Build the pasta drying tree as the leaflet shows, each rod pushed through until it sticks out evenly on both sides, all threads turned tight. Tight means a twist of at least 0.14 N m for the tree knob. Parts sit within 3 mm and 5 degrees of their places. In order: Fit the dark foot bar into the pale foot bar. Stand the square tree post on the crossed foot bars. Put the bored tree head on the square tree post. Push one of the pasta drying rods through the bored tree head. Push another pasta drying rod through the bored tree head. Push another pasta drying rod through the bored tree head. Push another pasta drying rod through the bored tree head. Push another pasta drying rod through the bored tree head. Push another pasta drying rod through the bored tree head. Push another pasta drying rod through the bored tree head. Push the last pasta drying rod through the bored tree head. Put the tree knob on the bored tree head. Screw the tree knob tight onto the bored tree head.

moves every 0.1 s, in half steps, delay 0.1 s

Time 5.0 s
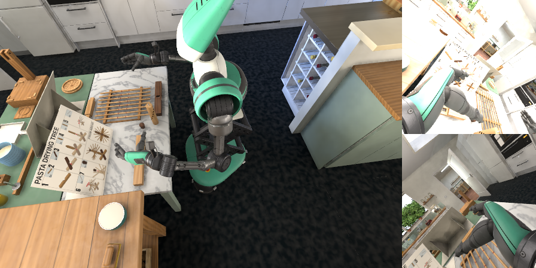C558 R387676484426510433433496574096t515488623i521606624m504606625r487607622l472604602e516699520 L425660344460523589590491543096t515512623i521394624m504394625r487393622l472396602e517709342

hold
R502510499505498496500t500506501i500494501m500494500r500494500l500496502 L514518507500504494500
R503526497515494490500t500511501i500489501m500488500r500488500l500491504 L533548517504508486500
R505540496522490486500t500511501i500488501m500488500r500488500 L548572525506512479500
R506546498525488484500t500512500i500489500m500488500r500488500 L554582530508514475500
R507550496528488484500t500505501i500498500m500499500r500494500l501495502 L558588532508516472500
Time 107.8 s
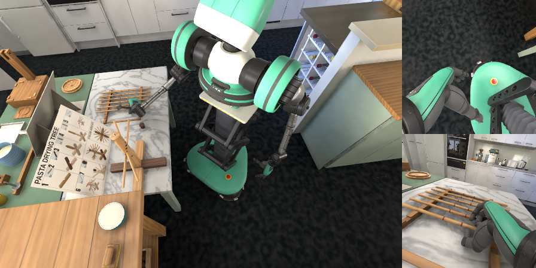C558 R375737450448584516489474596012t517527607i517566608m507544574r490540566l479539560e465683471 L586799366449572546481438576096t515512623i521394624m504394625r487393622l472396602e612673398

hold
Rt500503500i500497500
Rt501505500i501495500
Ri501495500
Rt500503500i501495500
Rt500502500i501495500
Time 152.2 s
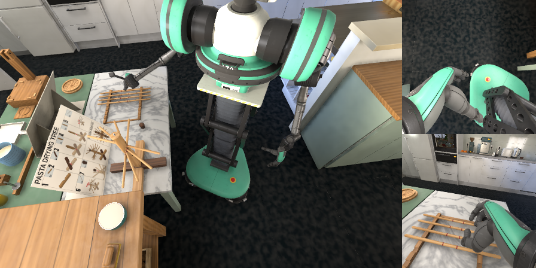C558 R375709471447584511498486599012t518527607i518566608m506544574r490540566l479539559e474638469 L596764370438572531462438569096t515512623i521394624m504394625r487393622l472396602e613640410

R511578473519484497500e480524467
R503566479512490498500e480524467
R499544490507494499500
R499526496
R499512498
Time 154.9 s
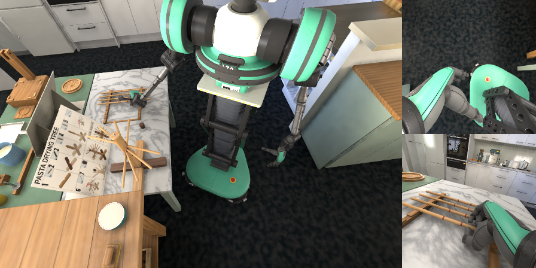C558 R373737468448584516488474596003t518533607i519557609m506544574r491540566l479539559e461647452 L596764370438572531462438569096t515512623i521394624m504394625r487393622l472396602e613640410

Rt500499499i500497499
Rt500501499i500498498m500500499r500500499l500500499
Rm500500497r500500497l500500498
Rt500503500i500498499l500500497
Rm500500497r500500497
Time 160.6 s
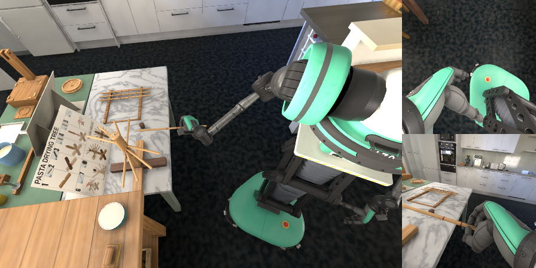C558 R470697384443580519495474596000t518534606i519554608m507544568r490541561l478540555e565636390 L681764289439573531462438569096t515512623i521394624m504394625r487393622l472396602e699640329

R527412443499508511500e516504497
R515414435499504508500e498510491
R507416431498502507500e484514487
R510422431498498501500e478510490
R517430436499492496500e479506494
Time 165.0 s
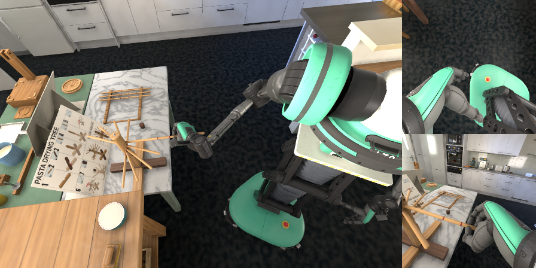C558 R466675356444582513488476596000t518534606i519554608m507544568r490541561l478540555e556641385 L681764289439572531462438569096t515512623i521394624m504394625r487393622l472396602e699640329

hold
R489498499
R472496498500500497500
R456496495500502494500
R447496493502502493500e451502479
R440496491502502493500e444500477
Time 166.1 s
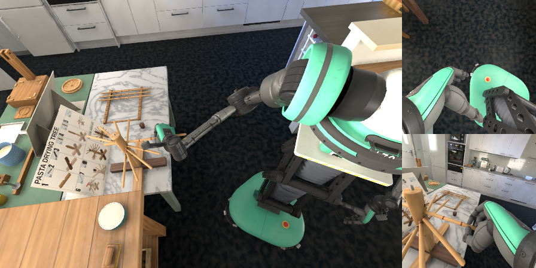C558 R444674353450585515488475596000t518534606i519554608m507544568r490541561l478540555e538642375 L681764289439572531462438569096t515512623i521394624m504394625r487393622l472396602e699640329

R447500490
R464500494
R482500497
hold
R500500500
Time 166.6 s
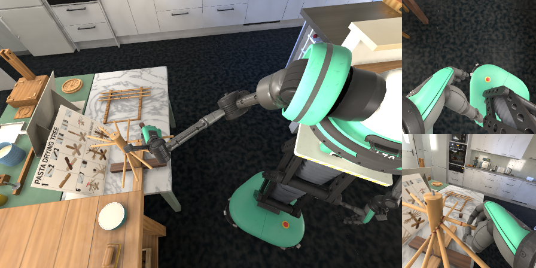C558 R432675352450585515488475596000t518534606i519554608m507544568r490541561l478540555e529640370 L681764289439572531462438569096t515512623i521394624m504394625r487393622l472396602e699640329

hold
hold
hold
R487498498
R475498498
R464498494
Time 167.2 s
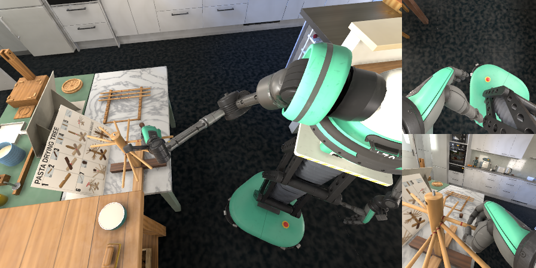C558 R431675352450585515487475596000t518534606i519554608m507544568r490541561l478540555e528640369 L681764289439572531462438569096t515512623i521394624m504394625r487393622l472396602e699640329

R461500494
R462498493
R466498494
R475498495
R485500497
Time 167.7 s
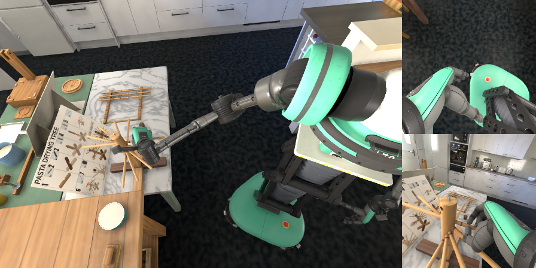C558 R422674351450585515488475596000t518534606i519554608m507544568r490541561l478540555e522638364 L681764289439572531462438569096t515512623i521394624m504394625r487393622l472396602e699640329

R493502498
hold
hold
R500500500
hold
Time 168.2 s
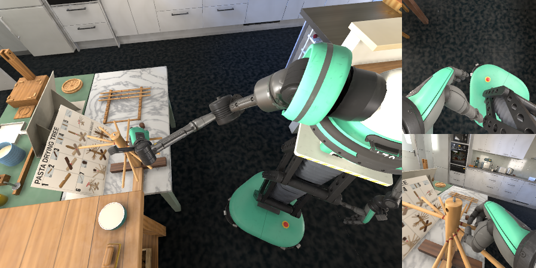C558 R420675350450585515488475596000t518534606i519554608m507544568r490541561l478540555e520638362 L681764289439572531462438569096t515512623i521394624m504394625r487393622l472396602e699640329

hold
hold
Rt499500500i500498499
Rt499500500i500499500
Rt500499500i500501500
Rt501498500i500502500
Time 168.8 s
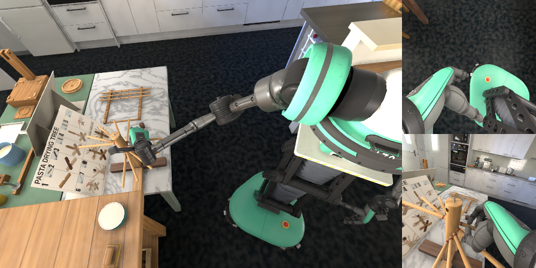C558 R420675350450585515488475596000t517534606i519554608m507544568r490541561l478540555e520638362 L681764289439572531462438569096t515512623i521394624m504394625r487393622l472396602e699640329

R500500500t501497501i500503500
Rt500496500i499506500m500500501r500500501l500500501
Rt499494500i498509500m500500502r500500502l500500502
Rt499497500l501499503
Rt499500500i500505500m500500502r500500502l501499503
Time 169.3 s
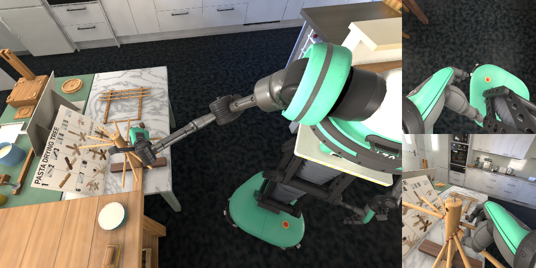C558 R420675350450585515488475596010t517528606i518562608m507544570r490540563l478540557e520638362 L681764289439572531462438569096t515512623i521394624m504394625r487393622l472396602e699640329

Rt500502500m500500504r500500502
Rr500500502
Rr500500502
hold
hold
R512480498t500499500i499501499
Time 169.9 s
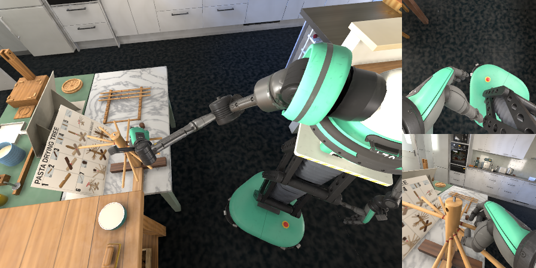C558 R420675350450585515488475596010t517529606i518565608m507544574r490540566l479539559e520638362 L681764289439572531462438569096t515512623i521394624m504394625r487393622l472396602e699640329

R526460496e509496523
R540444500499496498500e517496538
R547440510499492498500
R560442528496488498500
R573448543495484497500
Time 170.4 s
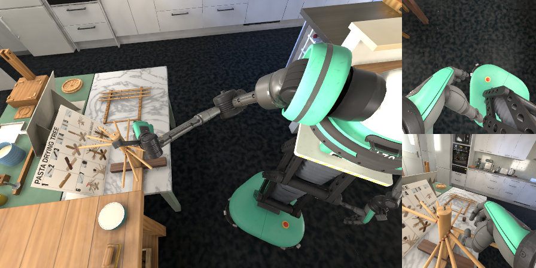C558 R428663351450585512483476596012t517528606i517566607m507544574r490540566l479539559e524637369 L681765289439572531462438569096t515512623i521394624m504394625r487393622l472396602e699640329

R583464555495480497500e591500577
R589486559497480500500e609496576
R590512560501484502500e621492568
R586532555504486505500e623488556
R575548549505490506500e614482542
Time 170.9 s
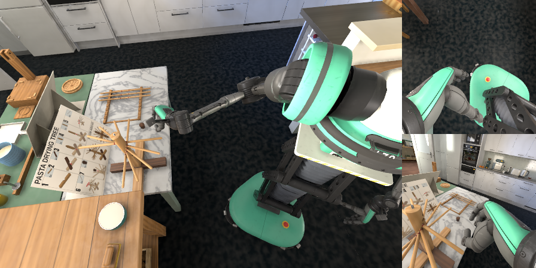C558 R450659364449586502468479592012t517528606i517566607m507544574r490540566l479539559e548637387 L681764289439572531462438569096t515512623i521394624m504394625r487393622l472396602e699640329

R565556539505492506500e597480528
R547550528504494505500
R528538518503496503500
R513520510
hold
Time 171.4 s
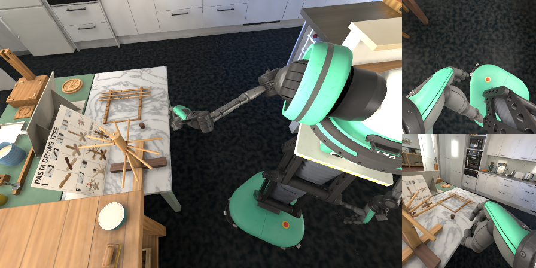C558 R463671371445584501464475590012t517528606i517566607m507544574r490540566l479539559e571633393 L681765289439572531462438569096t515512623i521394624m504394625r487393622l472396602e699640329

hold
hold
hold
B499496499
B499492497
B498487496
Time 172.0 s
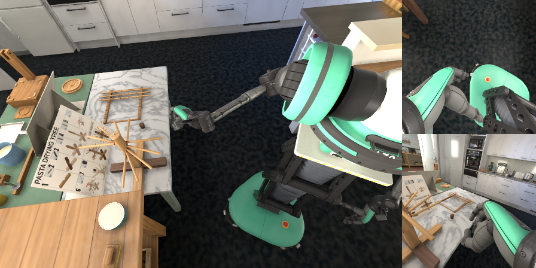C558 R463671372445584502464474590012t517528606i517566607m507544574r490540566l479539559e571633393 L680765289438572531463438569096t515512623i521394624m504394625r487393622l472396602e698640330

B498483495
B497478494
B497474492
B496470491
B495467490
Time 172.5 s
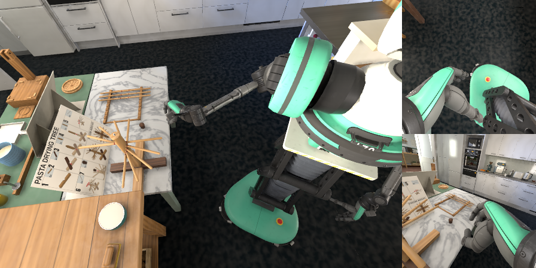C558 R455671381445584503466474590012t517528606i517566607m507544574r490540566l479539559e564633399 L670765294439572533464438570096t515512623i521394624m504394625r487393622l472396602e690640333

B495464489
B495460488
B494457487
B493455487
B493453486
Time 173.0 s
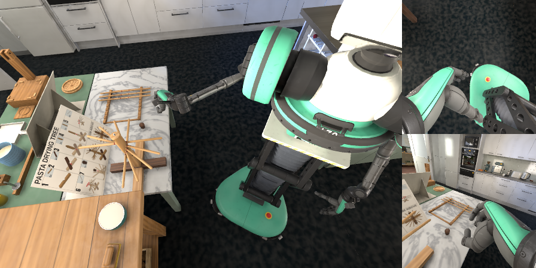C558 R440671399445584505470474592012t517528606i517566607m507544574r490540566l479539559e551633412 L652765302441572535467438571096t515512623i521394624m504394625r487393622l472396602e674640340

B493451485
B493450485
B493449485
B493448485
B492447484
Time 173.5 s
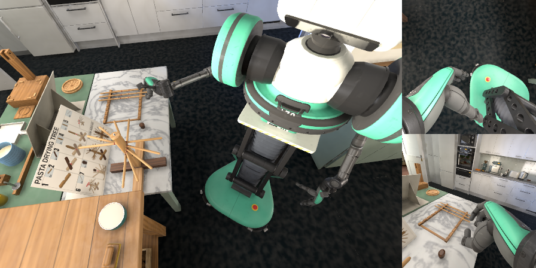C558 R423671422446584508475475593012t517528606i517566607m507544574r490540566l479539559e535633429 L629764314443572538471438573096t515512623i521394624m504394625r487393622l472396602e654640351

B492448484
B492449484
B493450485
B493451486
B494453486
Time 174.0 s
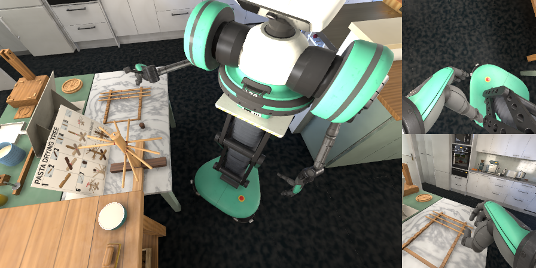C558 R407671448446584511480475595012t517528606i517566607m507544574r490540566l479539559e518633448 L606764328445573541475438575096t515512623i521394624m504394625r487393622l472396602e633640363

B494455486
B494458487
B494461489
B495464489
B496467490
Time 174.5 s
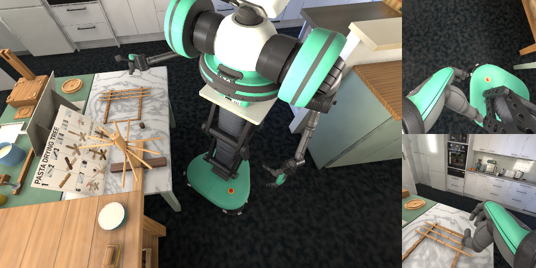C558 R394671469447584513484475595012t517528606i517566607m507544574r490540566l479539559e505633465 L588764341447573544478438576096t515512623i521394624m504394625r487393622l472396602e616640375

B496471491
B496475493
B497479494
B498483495
B498488496
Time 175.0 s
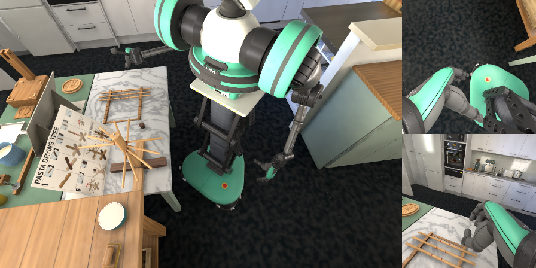C558 R387671483447584515487475596012t517528606i517566607m507544574r490540566l479539559e497633476 L577764349448573545480438576096t515512623i521394624m504394625r487393622l472396602e605640383

B499492498
hold
hold
hold
hold
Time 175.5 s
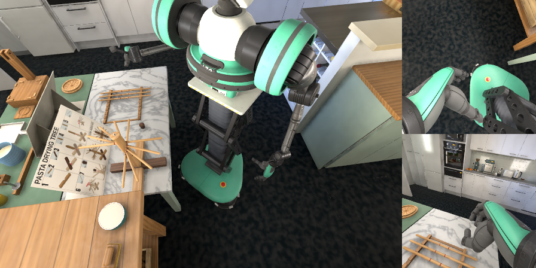C558 R385671485448584515487475596012t517528606i517566607m507544574r490540566l479539559e495633478 L575764350448573546481438576096t515512623i521394624m504394625r487393622l472396602e602640385

hold
hold
R492532494497502500500
R487564488
R483586483496502498500e473528478
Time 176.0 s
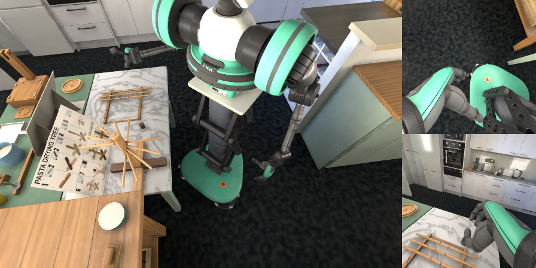C558 R384675484448584515488476596012t517528606i517566607m507544574r490540566l479539559e495634478 L575764350448572546481438576096t515512623i521394624m504394625r487393622l472396602e602640385

R482590481496504498500e462518493
R482592479e455512499
R483594477e458520488
R485594476e465528474
R487594475500498500500e471534462
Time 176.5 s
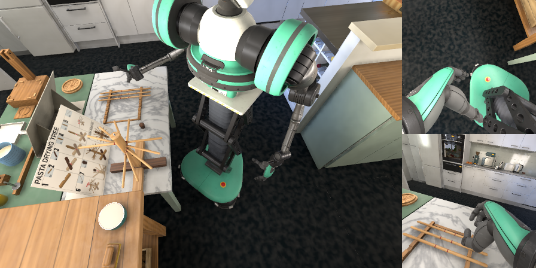C558 R380699479449585514490477597012t517528606i517566607m507544574r490540566l479539559e486640474 L575764350448572546481438576096t515512623i521394624m504394625r487393622l472396602e602640385

R488592476503496500500e474536454
R488588476506496500500e471532454
R487576482
R487560488503498500500
R491542492
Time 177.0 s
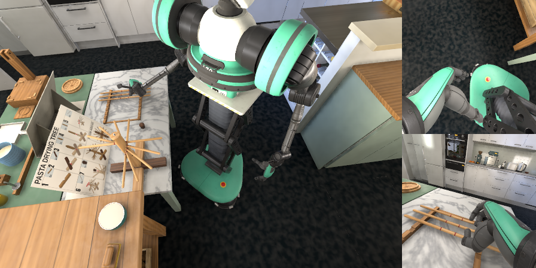C558 R376721474448584516488475596012t517528606i517566607m507544574r490540566l479539559e477648464 L575764350448572546481438576096t515512623i521394624m504394625r487393622l472396602e602640385

R493524495500498500500
R497510500
hold
R500500500
hold
hold
